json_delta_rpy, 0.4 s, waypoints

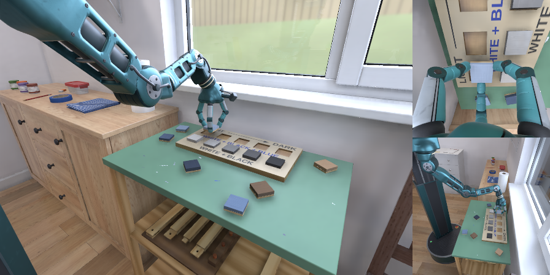R 455 424 814, 0 -1 -100, -98 -19 0, 46, tips 0 -32 153, 29 17 152, -25 15 152. Base. Camera 275 -314 1107, 19 89 -41, 98 -22 -1

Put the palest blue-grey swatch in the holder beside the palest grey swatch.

{"arm": {"position": {"x": -8.3, "y": 24.7, "z": -9.9}, "rotation": {"roll": 0.2, "pitch": 0.0, "yaw": 1.4}, "grip": 0.21, "thumb": {"thumb_x": 0.0, "thumb_y": 6.4, "thumb_z": -1.8}, "index": {"index_x": -6.8, "index_y": -5.9, "index_z": -2.6}, "middle": {"middle_x": 3.2, "middle_y": -1.1, "middle_z": -1.0}}, "base": {"forward": -0.2, "left": 0.0, "turn_left": 0.0}}
